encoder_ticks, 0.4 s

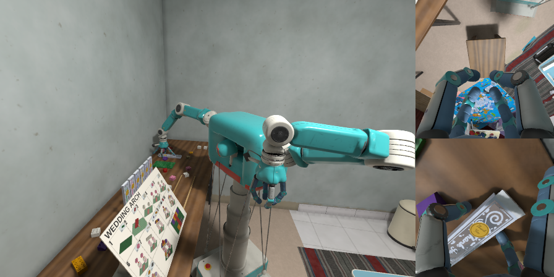R joints 50 94 -119 62 -28 40 -108, 214 -762 13, 1 0 -100, -60 -80 0, 54, tips 0 -33 123, 92 0 112, 0 34 123, -95 0 110. L joints 60 113 -36 128 -60 95 -89, 285 411 359, 0 0 -100, -62 -79 0, 23, tips 0 18 123, 18 0 123, 0 -18 123, -18 0 123. Torso joints 448. Base. Camera 680 721 710, -49 -80 -33, -86 51 3
2619,3121,698,2758,1731,2500,819,54,0,-33,123,92,0,112,0,34,123,-95,0,110,2730,3328,1634,3501,1366,3134,1032,23,0,18,123,18,0,123,0,-18,123,-18,0,123,448,0,0,2048

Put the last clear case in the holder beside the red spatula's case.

2617,3121,699,2755,1733,2502,816,54,0,-34,123,96,0,108,0,34,123,-96,0,108,2730,3328,1634,3501,1366,3134,1032,23,0,19,123,18,0,124,0,-18,123,-18,0,123,448,0,0,2048
